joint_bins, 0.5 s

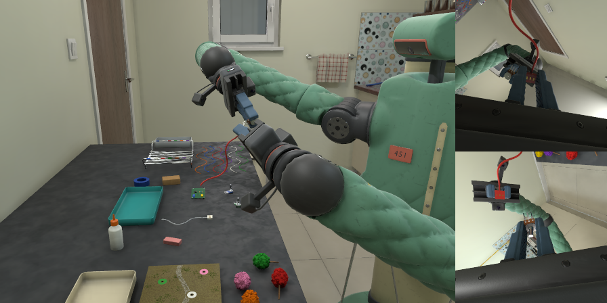R joints -13 111 29 127 145 -34 74, 614 -256 308, 38 78 -51, -51 -28 -81, 15. L joints 71 17 -57 94 -33 51 -113, 703 -215 296, -43 -89 13, 60 -18 78, 15. Torso joints 465. Camera 1230 168 464, -75 -60 -30, -62 78 -1

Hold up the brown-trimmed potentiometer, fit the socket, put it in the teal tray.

95 120 171 122 139 143 186 0 116 123 136 129 142 121 131 0 128
